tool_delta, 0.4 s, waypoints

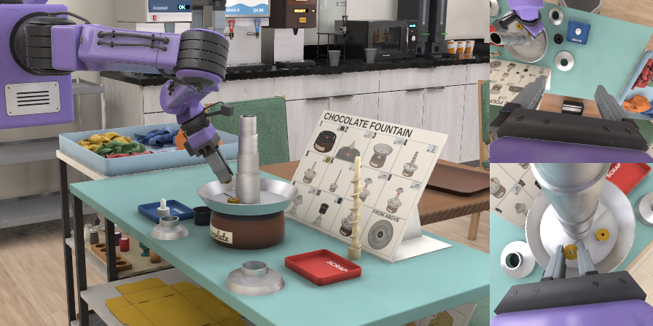R -46 388 1538, 50 87 -5, -11 0 -99, 25. L -93 75 1747, 0 100 0, -53 0 85, 94. Base. Camera 537, 0 23 97, 100 0 0

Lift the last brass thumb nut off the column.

R484520511500500500490 L500500500 B500500500
